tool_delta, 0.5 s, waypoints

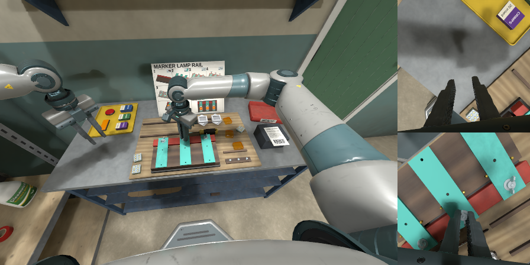R -69 504 406, 0 100 0, -79 0 61, 12. L -415 426 340, 0 100 0, 53 0 85, 33. Base. Camera 574, 0 76 66, 100 0 0

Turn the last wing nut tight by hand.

R500499500500499640497 L499500500500500500500 B500500500
